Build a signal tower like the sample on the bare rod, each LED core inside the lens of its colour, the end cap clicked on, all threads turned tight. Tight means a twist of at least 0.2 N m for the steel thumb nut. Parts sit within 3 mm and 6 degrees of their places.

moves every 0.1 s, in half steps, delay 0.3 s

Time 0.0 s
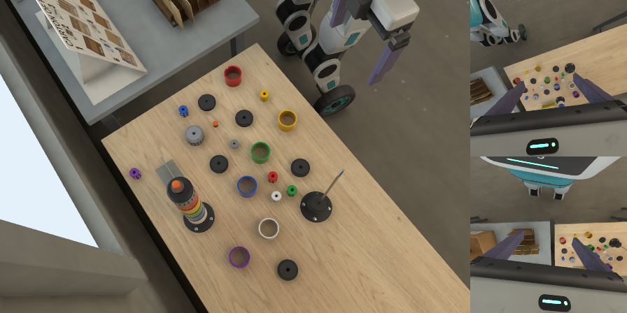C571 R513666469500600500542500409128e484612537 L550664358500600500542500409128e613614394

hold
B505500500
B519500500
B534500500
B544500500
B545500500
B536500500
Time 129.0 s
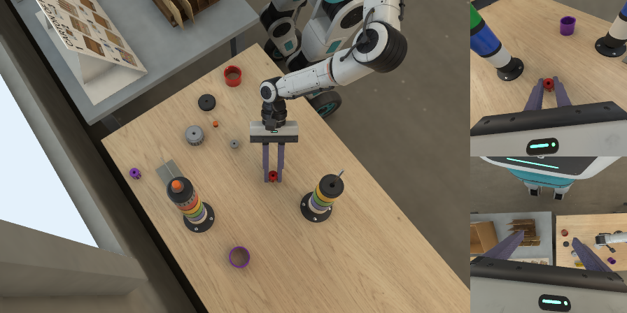C571 R496666461500600500542500409128e467612529 L517775328500571429400500501026e568673368

L517398489500496500500
L519398488
L519398486
L521398486500496500500
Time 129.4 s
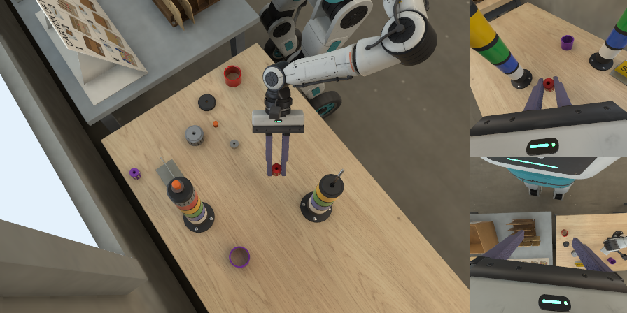C571 R496666461500600500542500409128e467612529 L518757327500571429400500500026e577666367

L521400486
L519400488498496500500
L519398488
L519398486500496498500
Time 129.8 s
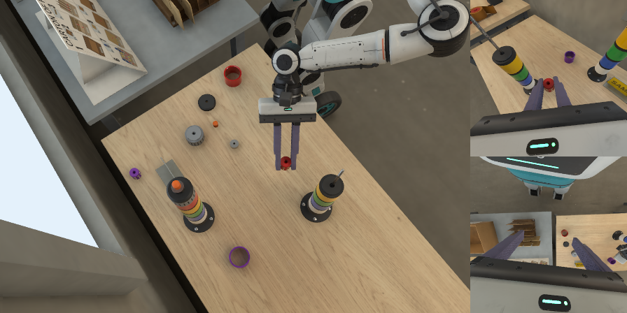C571 R496666461500600500542500409128e467612529 L523732324501571430400500498026e594661370

L522398484
L526400481498496500500
L531404478
L541412470
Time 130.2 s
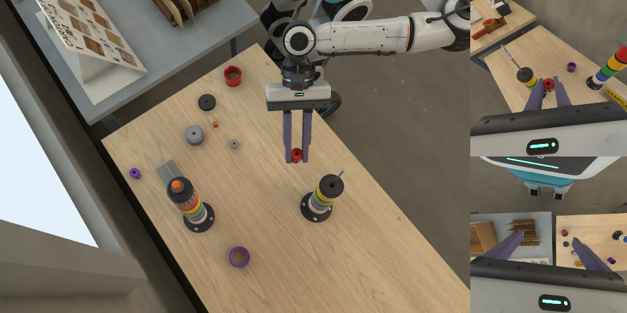C571 R496666461500600500542500409128e467612529 L528709321503571430400500496026e601661372

L551422462500498500500
L558444455500496500500e524514513
Re500504500 L558466455e522518511
L546486465
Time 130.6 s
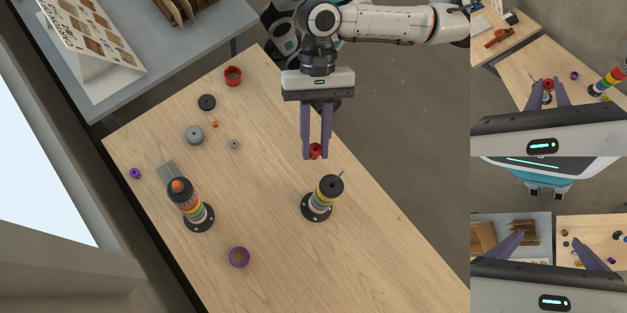C571 R496666461500600500542500409128e467612529 L536690314504571430400500494026e606661374

L531498478498498500500
L515502489
hold
L500500500
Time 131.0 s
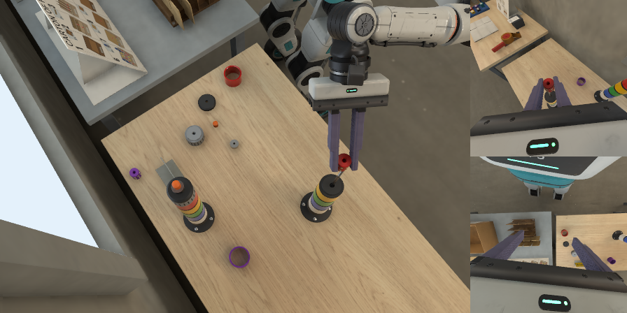C571 R496666461500600500542500409128e467613529 L547686307505571430400500493026e610664376

hold
L500502500
L500512500
L500522502
L500526502
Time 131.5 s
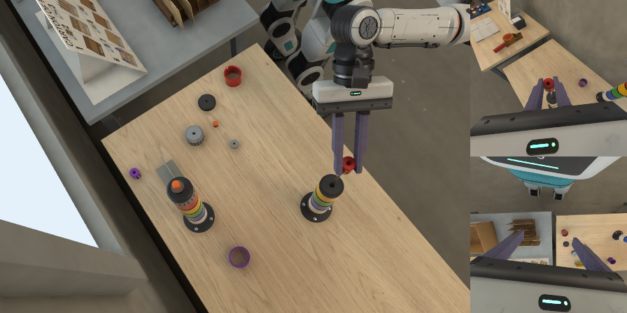C571 R496666461500600500542500409128e467613529 L547686306505571429400500493026e610664376

L500530500
L500548500
L500568500
L500584500e511508508
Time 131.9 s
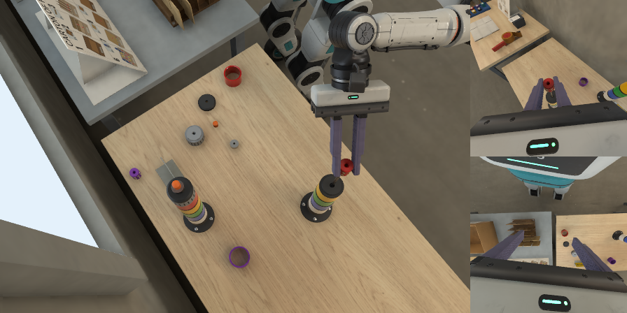C571 R496666461500600500542500409128e467613529 L547691306505571429400500492026e612665377

L498590500e507508506
L498578500e507508506
L500562500e505502503
L500540500
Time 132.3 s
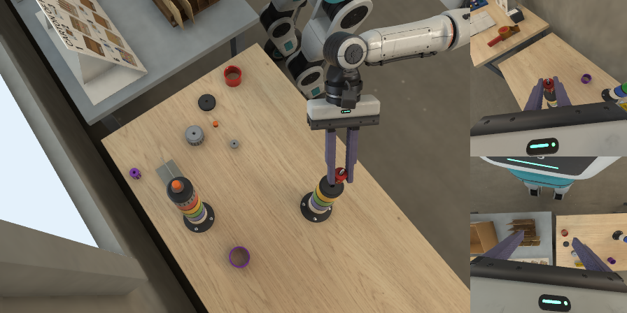C571 R496666461500600500542500409128e467613529 L547706306506571429400500492026e614666378

L500524502500500500520
L500510502
hold
hold
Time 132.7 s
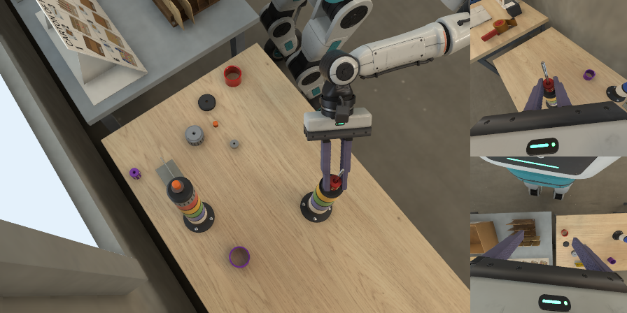C571 R496666461500600500542500409128e467612529 L547718306505571429400500492026e614666379

hold
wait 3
L498494520
L497488546500502500532
L491484574
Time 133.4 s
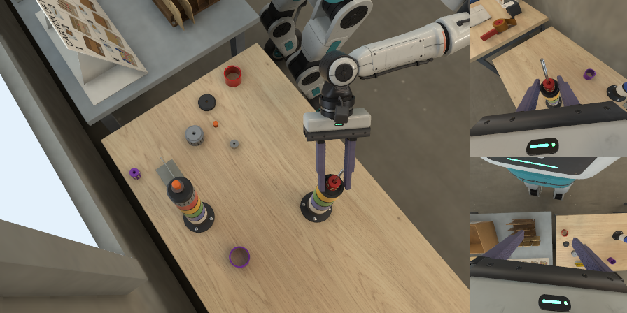C571 R496666461500600500542500409128e467612529 L547719307505571429400500492046e614666379

L485484593500504500500
L468502595500508500500
L451524590502510498500
L440542584502512498500
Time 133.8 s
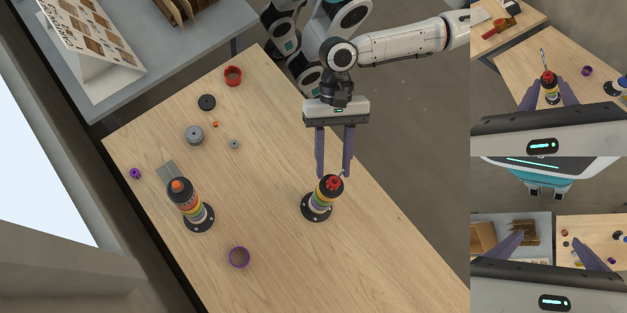C571 R496666461500600500542500409128e467612529 L546716319504570429400500494047e617667381

L435550578500514500500
L434552574500516500500
L434554572502516500500
L434554572502516500500
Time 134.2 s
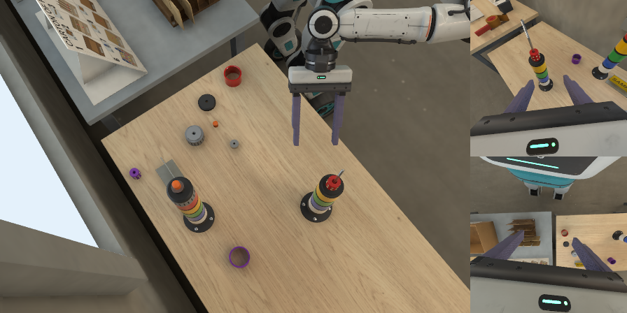C571 R496666461500600500542500409128e467612529 L537720336499571429400500501078e611664377

L434552574502518500500e396492470
L439550579502518500500e390492477
L444546582502518500500
L449544588502516498500
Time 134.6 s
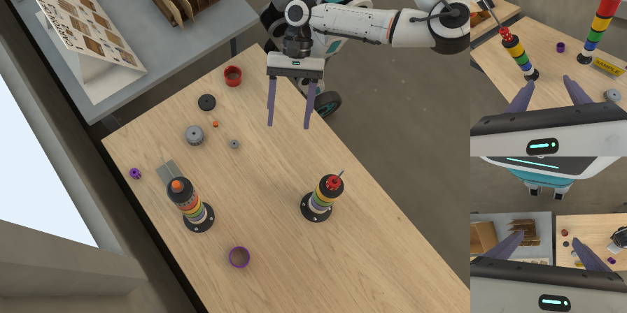C571 R496666461500600500542500409128e467612529 L520734354490570430401500514078e587661368

L450542592500516500500
L452538594500518500500e388532518
L454536595502518500500e392532529
L456536595502516500500e396538538
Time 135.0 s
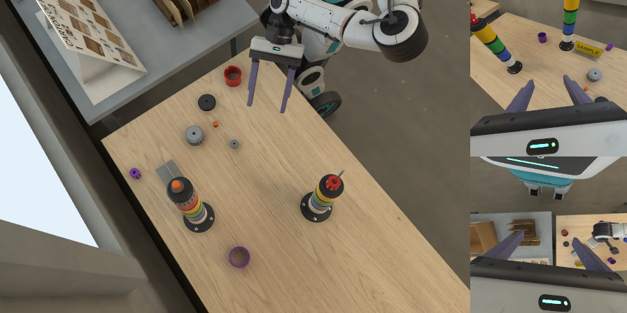C571 R496666461500600500542500409128e467613529 L508743372481571432404500527078e562664367

L458538595502516500500e402544547
L458540595502516500500
L459542592500514500500
L461548580500512500500
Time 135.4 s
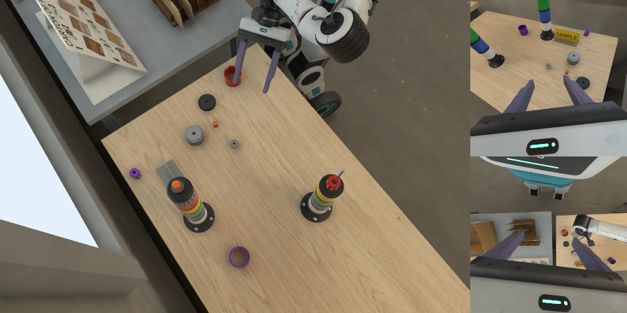C571 R496666461500600500542500409128e467613529 L499752393473571435408500539078e538673375

L465552562502512500500
L474546536502510500500
L487534514e489512516
L495518503
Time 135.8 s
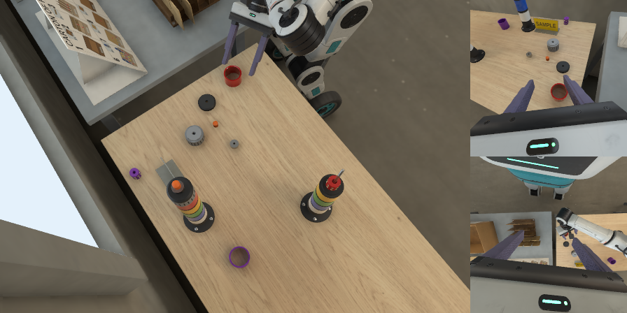C571 R496666461500600500542500409128e467613529 L490762412466570437412500547078e525684388

hold
hold
hold
hold
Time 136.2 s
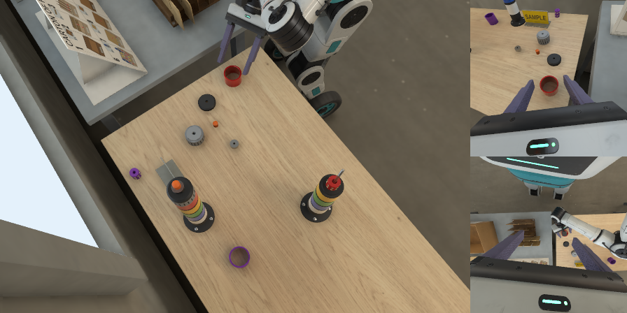C571 R496666461500600500542500409128e467612529 L487768415464571439414500550078e523686390

L497514493
L495530487
L495542485
L497546487
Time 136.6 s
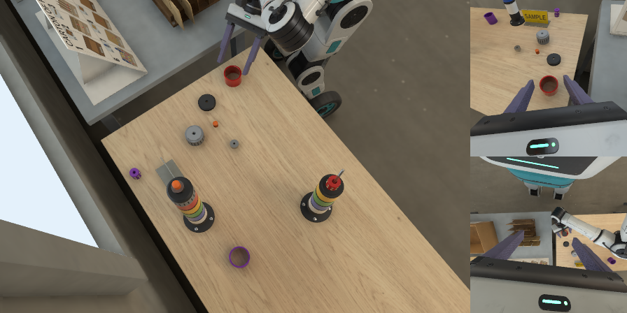C571 R496666461500600500542500409128e467612529 L487768415464571439414500550078e523686390

L497538493500502500500
L498526498500502500474
L500514500
L500508500
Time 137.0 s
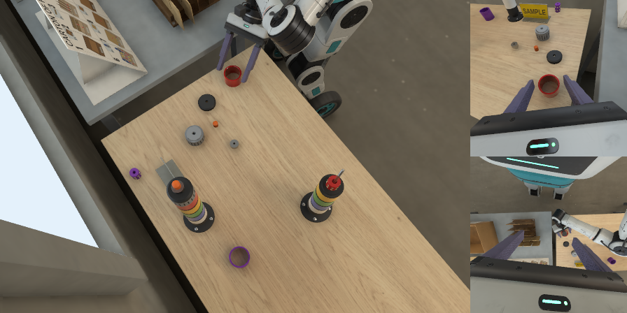C571 R496666461500600500542500409128e467612529 L486776412464571439413500550078e524689390

hold
hold
hold
hold
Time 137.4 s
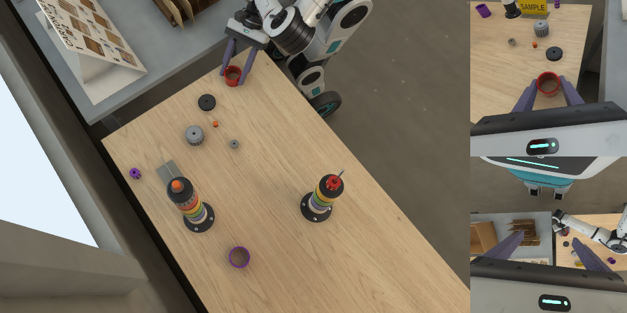C571 R496666461500600500542500409128e467612529 L486780412464570439414500551055e525691391

L500480500
L503456496e497470487
L509430477500494500500
L517418459500490500500
L523418439500490500500
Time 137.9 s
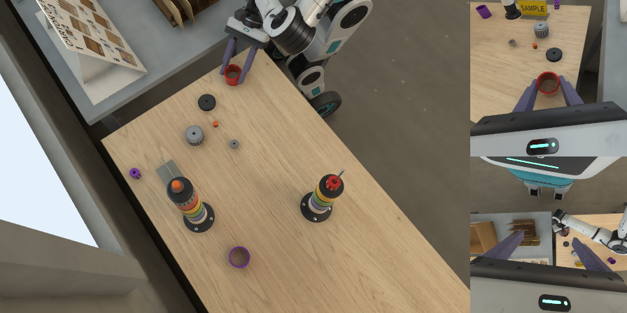C571 R496666461500600500542500409128e467613529 L486775411464571439414500551055e524688390

L527426428498490500500
L530432423498488500500e563440450
L531436419498488500500e573440454
L533436417498486500500e584446458
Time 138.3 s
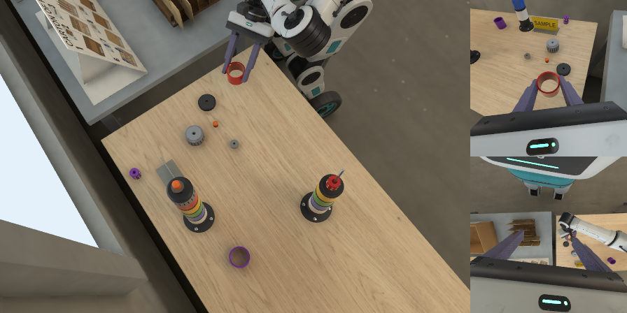C571 R496666461500600500542500409128e467613529 L491758399468571437411499545055e534676378

L535438417498486500500e591454466
L535438419500486500500e595458473
L537438420500486500500e602464482
L537434420498486500500
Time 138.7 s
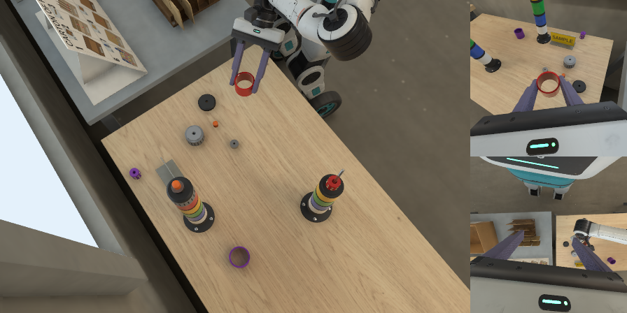C571 R496666461500600500542500409128e467612529 L498744382474571434407500536055e552664369

L539434422498486500500
L540434425498486500500
L544432427498486500500
L545430430498486500500
